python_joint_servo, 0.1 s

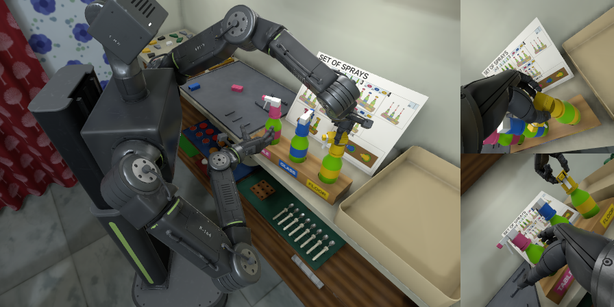R joints 45 24 -90 131 142 61 -14, 367 130 984, 20 98 0, 98 -20 0, 81, tips 13 -11 103, 18 89 104, 3 89 105, -10 90 102, -23 85 87. L joints 126 -8 -132 67 107 -81 110, 593 2 1051, 0 0 -100, -66 -75 0, 35, tips 13 -11 105, 20 -65 105, 5 -53 106, -9 -34 55, -18 -33 50. Torso joints 681. Base. Camera 285 -564 1569, -1 70 -71, 100 -2 -4
right.servo_j([0.778, 0.422, -1.574, 2.286, 2.485, 1.067, -0.238])
right.gripper.move(0.081)
right.move_thumb(0.013, -0.011, 0.103)
right.move_index(0.018, 0.089, 0.104)
right.move_middle(0.003, 0.089, 0.105)
right.move_ring(-0.010, 0.090, 0.102)
right.move_little(-0.023, 0.085, 0.087)
left.servo_j([2.197, -0.134, -2.297, 1.176, 1.870, -1.406, 1.911])
left.gripper.move(0.035)
left.move_thumb(0.013, -0.011, 0.105)
left.move_index(0.020, -0.065, 0.105)
left.move_middle(0.005, -0.053, 0.106)
left.move_ring(-0.009, -0.034, 0.055)
left.move_little(-0.018, -0.033, 0.050)
torso.move(0.681)
base.move(0.000, 0.000, 0.000)

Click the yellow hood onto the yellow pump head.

right.move_index(0.018, 0.091, 0.104)
right.move_little(-0.023, 0.087, 0.086)
left.servo_j([2.208, -0.117, -2.287, 1.202, 1.853, -1.382, 1.878])
left.gripper.move(0.014)
left.move_thumb(0.015, -0.038, 0.099)
left.move_index(0.019, -0.053, 0.103)
left.move_middle(0.005, -0.043, 0.101)
left.move_ring(-0.009, -0.034, 0.054)
left.move_little(-0.017, -0.033, 0.048)
